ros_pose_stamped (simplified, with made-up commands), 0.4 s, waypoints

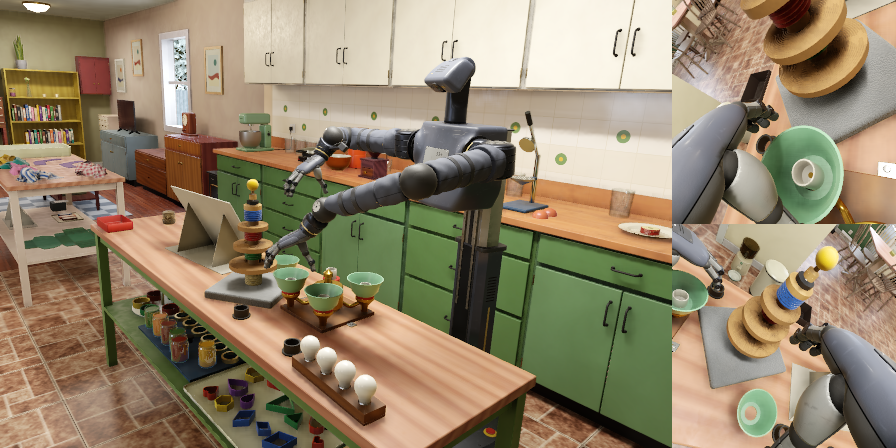R 457 -257 315, 0 0 -100, 99 10 0, 96, tips 15 -23 117, 21 116 117, 4 118 118, -13 118 115, -28 115 95. L 604 -27 139, -1 -2 -100, -78 62 -1, 96, tips 15 22 117, 21 -116 118, 4 -117 119, -12 -117 116, -28 -111 97. Base. Camera 1111 1329 663, -42 -87 -26, -90 43 3
right_pose: {position: {x: 0.4569, y: -0.2570, z: 0.3154}, orientation: {x: -0.670, y: -0.742, z: 0.002, w: 0.001}}
right_gripper: {position: 0.0960}
right_thumb: {thumb_x: 0.0153, thumb_y: -0.0230, thumb_z: 0.1167}
right_index: {index_x: 0.0212, index_y: 0.1164, index_z: 0.1174}
right_middle: {middle_x: 0.0042, middle_y: 0.1181, middle_z: 0.1181}
right_ring: {ring_x: -0.0125, ring_y: 0.1183, ring_z: 0.1153}
right_little: {little_x: -0.0279, little_y: 0.1147, little_z: 0.0945}
left_pose: {position: {x: 0.6036, y: -0.0268, z: 0.1394}, orientation: {x: 0.436, y: -0.900, z: 0.007, w: 0.007}}
left_gripper: {position: 0.0960}
left_thumb: {thumb_x: 0.0152, thumb_y: 0.0223, thumb_z: 0.1173}
left_index: {index_x: 0.0209, index_y: -0.1161, index_z: 0.1179}
left_middle: {middle_x: 0.0039, middle_y: -0.1166, middle_z: 0.1194}
left_ring: {ring_x: -0.0122, ring_y: -0.1169, ring_z: 0.1157}
left_little: {little_x: -0.0277, little_y: -0.1110, little_z: 0.0975}
base: {forward: 0.0000, left: 0.0000, turn_left: 0.000}

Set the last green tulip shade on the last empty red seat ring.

right_pose: {position: {x: 0.4765, y: -0.2890, z: 0.2270}, orientation: {x: -0.689, y: -0.725, z: 0.001, w: -0.002}}
right_thumb: {thumb_x: 0.0153, thumb_y: -0.0234, thumb_z: 0.1163}
right_index: {index_x: 0.0211, index_y: 0.1166, index_z: 0.1173}
right_middle: {middle_x: 0.0042, middle_y: 0.1180, middle_z: 0.1185}
right_ring: {ring_x: -0.0126, ring_y: 0.1183, ring_z: 0.1154}
right_little: {little_x: -0.0279, little_y: 0.1147, little_z: 0.0947}
left_pose: {position: {x: 0.5946, y: 0.0239, z: 0.2013}, orientation: {x: 0.455, y: -0.890, z: 0.002, w: 0.005}}
left_thumb: {thumb_x: 0.0159, thumb_y: 0.0223, thumb_z: 0.1169}
left_index: {index_x: 0.0209, index_y: -0.1165, index_z: 0.1180}
left_middle: {middle_x: 0.0039, middle_y: -0.1166, middle_z: 0.1193}
left_little: {little_x: -0.0284, little_y: -0.1133, little_z: 0.0952}
